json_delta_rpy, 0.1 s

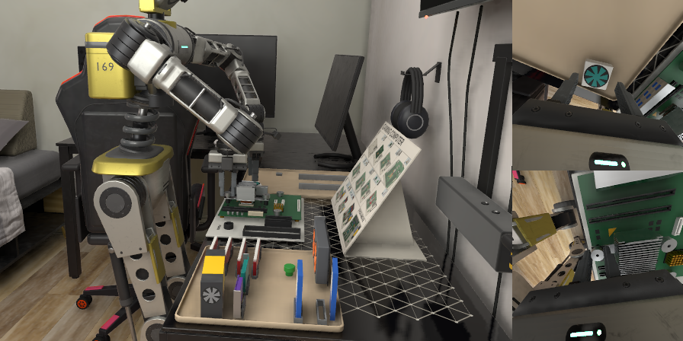R 221 75 816, 0 0 -100, 100 6 0, 21. L 280 290 814, 0 -1 -100, 24 -97 1, 67. Base. Camera 392 -1267 1228, -6 97 -25, 100 7 2

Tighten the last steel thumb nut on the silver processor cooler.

{"right": {"rotation": {"roll": 0.0, "pitch": 0.0, "yaw": -12.1}, "grip": 0.00}}
